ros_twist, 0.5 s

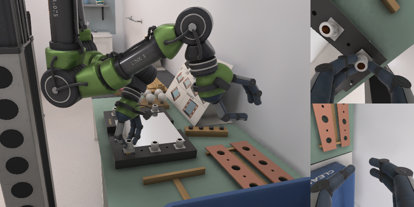R 464 -386 275, 82 -6 -57, 58 15 80, 27, tips 0 -23 145, 12 22 147, -12 22 146. L 219 -140 76, 0 1 -100, -77 -63 -1, 16, tips 0 17 145, 12 -17 146, -12 -15 146. Base. Camera 90 -871 505, 27 89 -37, 96 -28 3

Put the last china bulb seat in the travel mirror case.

right_twist: {linear: {x: 0.000, y: 0.000, z: 0.000}, angular: {x: 0.00, y: 0.00, z: 0.00}}
right_gripper: {position: 0.027}
right_thumb: {thumb_x: 0.000, thumb_y: 0.000, thumb_z: 0.000}
right_index: {index_x: 0.000, index_y: 0.000, index_z: 0.000}
right_middle: {middle_x: 0.000, middle_y: 0.000, middle_z: 0.000}
left_twist: {linear: {x: 0.000, y: 0.000, z: -0.001}, angular: {x: -0.01, y: -0.01, z: 0.01}}
left_gripper: {position: 0.001}
left_thumb: {thumb_x: 0.000, thumb_y: 0.000, thumb_z: 0.000}
left_index: {index_x: 0.000, index_y: 0.000, index_z: 0.000}
left_middle: {middle_x: 0.000, middle_y: 0.000, middle_z: 0.000}
cmd_vel: {linear: {x: 0.000, y: 0.000}, angular: {z: 0.000}}
